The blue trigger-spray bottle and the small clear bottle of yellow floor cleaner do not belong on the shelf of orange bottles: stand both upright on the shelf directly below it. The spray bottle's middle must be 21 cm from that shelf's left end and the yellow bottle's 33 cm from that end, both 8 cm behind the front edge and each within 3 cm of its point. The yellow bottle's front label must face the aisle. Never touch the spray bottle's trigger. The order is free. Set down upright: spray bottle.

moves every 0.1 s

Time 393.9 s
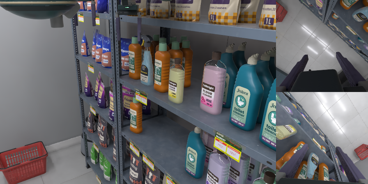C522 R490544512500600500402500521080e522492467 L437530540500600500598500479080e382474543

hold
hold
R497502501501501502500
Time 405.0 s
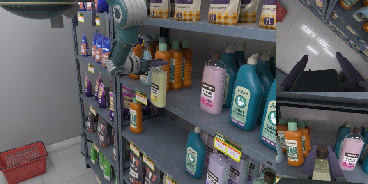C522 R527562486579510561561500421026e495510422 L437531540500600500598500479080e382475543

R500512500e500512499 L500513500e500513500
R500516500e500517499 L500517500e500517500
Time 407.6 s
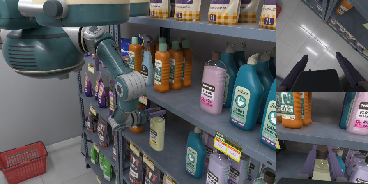C522 R527618486579510561561500421026e494566422 L437587540500600500598500479080e382531544

R500523500e500523500 L500524500e500524500
R500521500e500522500 L500523500e500523500
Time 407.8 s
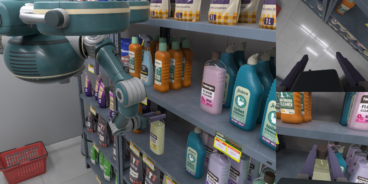C522 R527623486579510561561500421026e494571422 L437592540500600500598500479080e382535544

R500521500e500521500 L500522500e500522500
R501518500e501519499 L501519500e500520500
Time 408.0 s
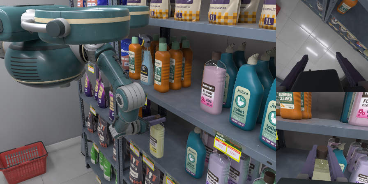C522 R527628486579510561561500421026e494575422 L437597540500600500598500479080e382540544

R500514500e503516498 L501515500e500518499
R500510500e503512499 L501510500e500513500
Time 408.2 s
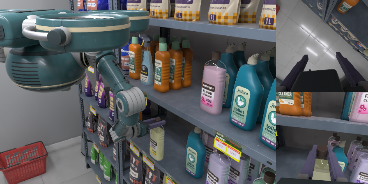C522 R527630486579510561561500421026e494579422 L437599540500600500598500479080e382544543

R500505500 L500505500
hold
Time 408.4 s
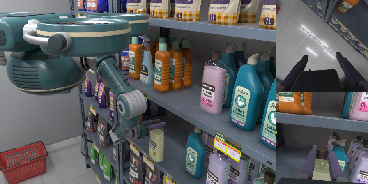C522 R527632486579510561561500421026e495580422 L437601540500600500598500479080e382545543

hold
hold
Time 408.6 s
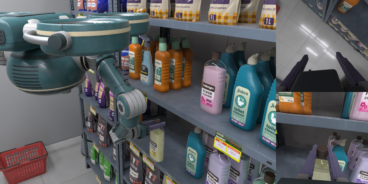C522 R527632486579510561561500421026e495580422 L437601540500600500598500479080e382545543

hold
R494505509
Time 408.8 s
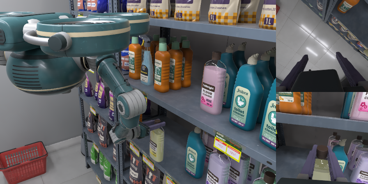C522 R527632486579510561561500421026e495580422 L437601540500600500598500479080e382545543

R488511518
R481517528
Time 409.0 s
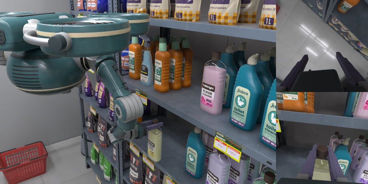C522 R524635491579510560561500421026e492584423 L437601540500600500598500479080e382545543

R479520532500499501500
R476522536500498501500
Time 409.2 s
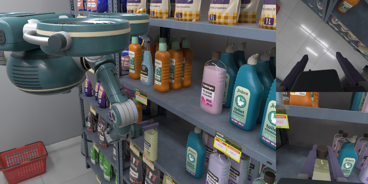C522 R520639498579510561561500421026e488590426 L437601540500600500598500479080e382545543

R476522536
R477521533
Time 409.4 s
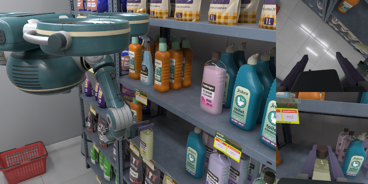C522 R516643503578510561562500421026e484597431 L437601540500600500598500479080e382545543

R481518529500499500500
R489515527
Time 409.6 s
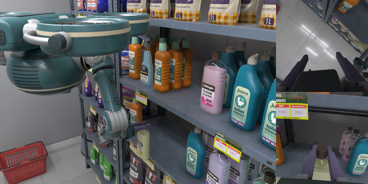C522 R512647509578510562562500421026e480601436 L437601540500600500598500479080e382545543

R496513528500498500500
R506509527
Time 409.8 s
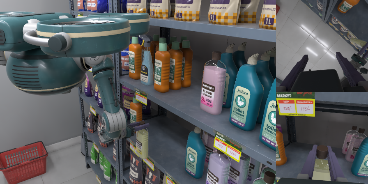C522 R511650516577510563563500422026e478604441 L437601540500600500598500479080e382545543

R514507526
R523504525
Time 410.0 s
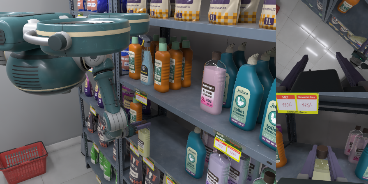C522 R513651520577510563563500423026e479606445 L437601540500600500598500479080e382545543

R529502526
R535501528
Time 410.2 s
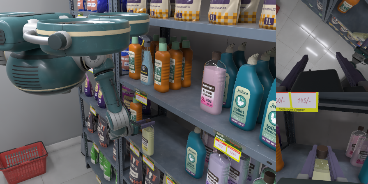C522 R520652527577510563563500423026e481607449 L437601540500600500598500479080e382545543

R536502529
R533503526
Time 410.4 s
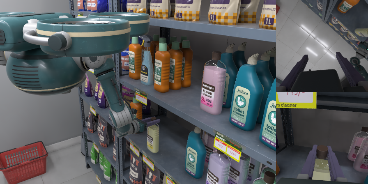C522 R526653531577510563563500423026e483607455 L437601540500600500598500479080e382545543

R527504521
R520504516
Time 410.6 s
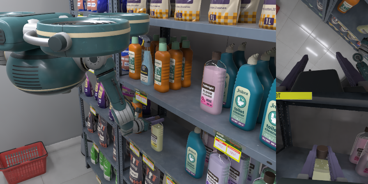C522 R532653536577510563563500423026e485607460 L437601540500600500598500479080e382545543

R514503512
R508502506
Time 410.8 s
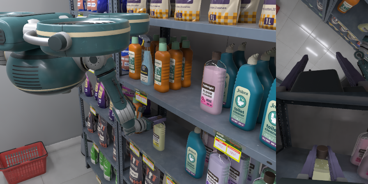C522 R535654539577510563563500423026e485607463 L437601540500600500598500479080e382545543

hold
hold
hold
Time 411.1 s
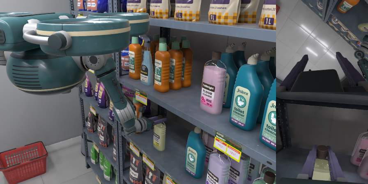C522 R535655539577510563563500423026e486607464 L437601540500600500598500479080e382545543

hold
R500500500
R500502500
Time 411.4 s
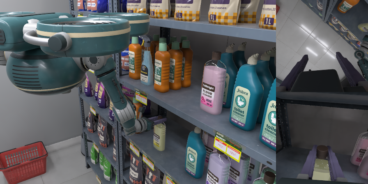C522 R535655539577510563563500423026e485607464 L437601540500600500598500479080e382545543

R500504501
R500505501
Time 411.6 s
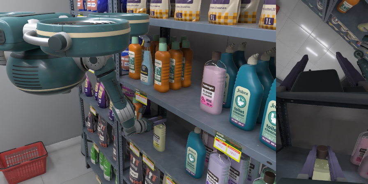C522 R535656539577510563563500423026e485607465 L437601540500600500598500479080e382545543

R500506501
R500506500
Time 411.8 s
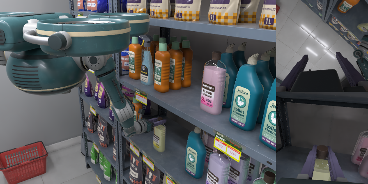C522 R535657539577509563563500423026e484607467 L437601540500600500598500479080e382545543

R500499500
hold
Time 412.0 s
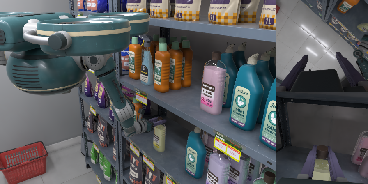C522 R535657539577510563563500423026e484607467 L437601540500600500598500479080e382545543

R500499499
hold
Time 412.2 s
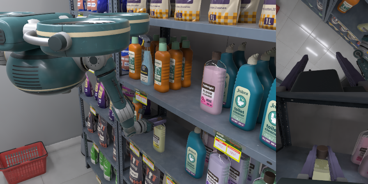C522 R535657539577510563563500423026e484607467 L437601540500600500598500479080e382545543

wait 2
R501499500500500500518
R501500500
hold
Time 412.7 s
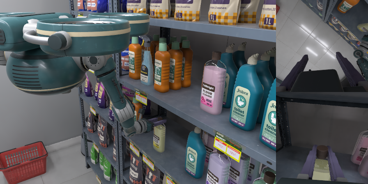C522 R536657539577510563563500423026e485607467 L437601540500600500598500479080e382545543

hold
hold
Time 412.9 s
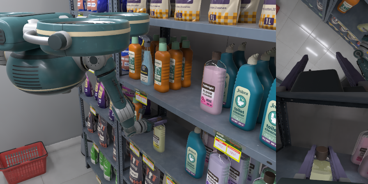C522 R536657539577510563563500423037e485607467 L437601540500600500598500479080e382545543

hold
hold
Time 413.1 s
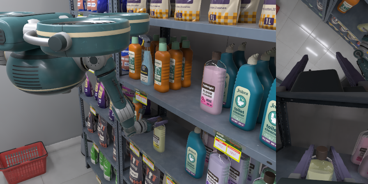C522 R536657539577510563563500423044e485607467 L437601540500600500598500479080e382545543

hold
R491500493500500500536
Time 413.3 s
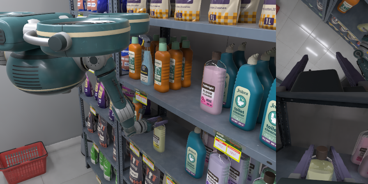C522 R535657539577510563563500423044e485607467 L437601540500600500598500479080e382545543

R480500485
R470501476
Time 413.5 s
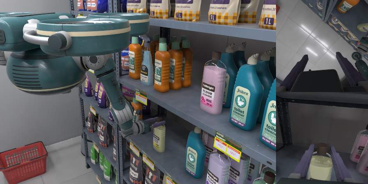C522 R532657536577510563563500423044e484608463 L437601540500600500598500479080e382545543

R466500472
R461500468
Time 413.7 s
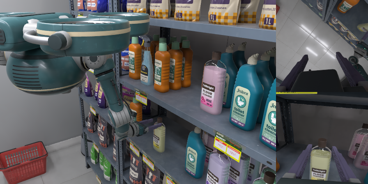C522 R523657529577511563563500422061e482608457 L437601540500600500598500479080e382545543

R457498467
R455489472
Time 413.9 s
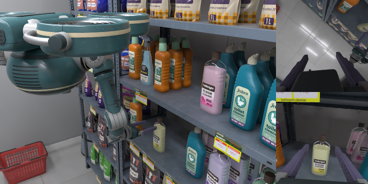C522 R515656523577511563563500422079e479608451 L437601540500600500598500479080e382545543

R457477481501499499500
R464464498502498498500
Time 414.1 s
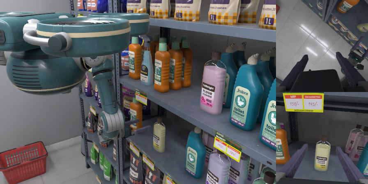C522 R506651519577510563564500423080e476607445 L437601540500600500598500479080e382545543

R473455512503497497500
R481449522503496496500
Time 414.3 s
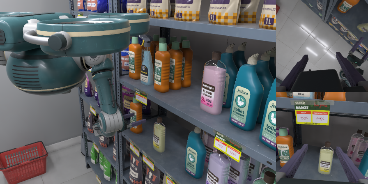C522 R501642523576508565565500424080e475606442 L437601540500600500598500479080e382545543

R484448525503496496500
R485448527503496497500
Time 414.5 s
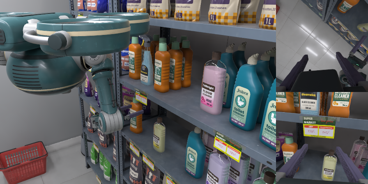C522 R498631527574505567567500426080e475605441 L437601540500600500598500479080e382545543

R486448527503496497500
R489447526503496497500
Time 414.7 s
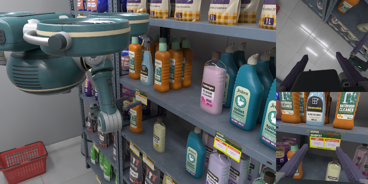C522 R495621532573503569569500427080e474606442 L437601540500600500598500479080e382545543

R492447525503496497500
R497451522
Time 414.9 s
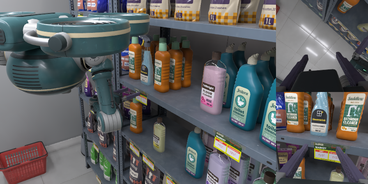C522 R494611537571501570570500429080e474607443 L437601540500600500598500479080e382545543

R502458518
R505466513
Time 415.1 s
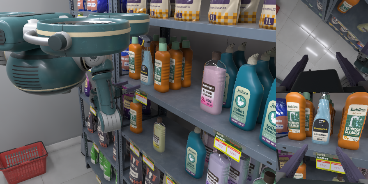C522 R495603541571501571571500429080e473608446 L437601540500600500598500479080e382545543

R506474509
R504486505
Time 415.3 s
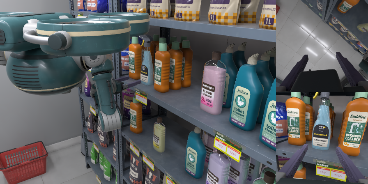C522 R496598542571501571571500429080e473608448 L437601540500600500598500479080e382545543

R502495502500500499500
hold
